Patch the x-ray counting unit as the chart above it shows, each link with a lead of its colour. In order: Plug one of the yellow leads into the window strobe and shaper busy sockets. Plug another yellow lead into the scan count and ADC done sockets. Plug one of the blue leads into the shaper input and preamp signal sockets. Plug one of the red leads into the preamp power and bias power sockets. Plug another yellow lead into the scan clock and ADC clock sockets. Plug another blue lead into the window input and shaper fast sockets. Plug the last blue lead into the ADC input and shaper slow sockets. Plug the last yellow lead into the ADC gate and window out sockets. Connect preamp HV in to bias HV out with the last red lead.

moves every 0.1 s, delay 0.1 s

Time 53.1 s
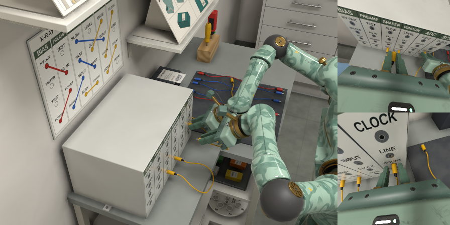C541 R523743514428563529538500593026e600678551 L527710460429564529538500593012e563670372

R513489495 L502504504
R519484494 L503510509
R525480497 L505519516
R529479503 L507528524
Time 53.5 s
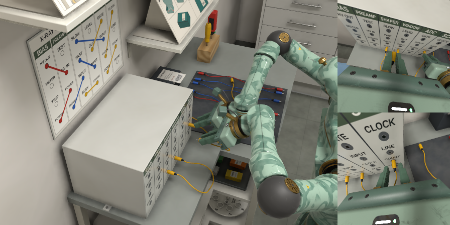C541 R530737512428563529538500593026e603672552 L528715463429564529538500593012e561670377

R532479514e522483520 L509536532
R535480523e528485528 L510540536
R537479530500500499500 L511543537
R537480533 L511543536
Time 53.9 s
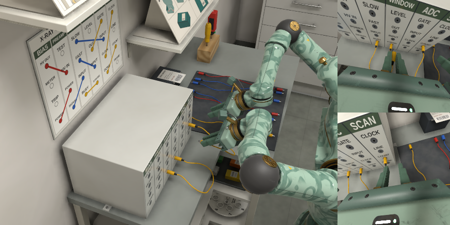C541 R542729518428563529537500593026e611667559 L531729476429564528537500593012e554670391

R534482531 L507540533
R530485527500501499500 L501538530
R521490519 L493531523
R513494512 L486525517
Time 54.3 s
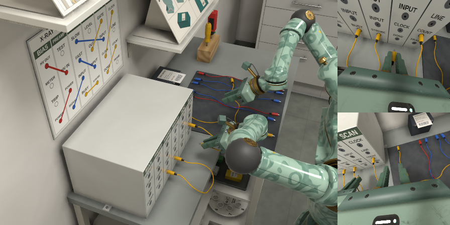C541 R555722530428564529537500593026e627663572 L533745489429565528537500593012e549677412

R507497506 L482520512
L482515508
L486510505
L491505503
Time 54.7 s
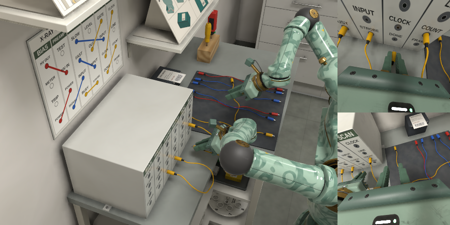C541 R557721532429564529538500593026e631662575 L525754494429565528537500593012e546685417

hold
L499500500
hold
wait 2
L498498500500500501500
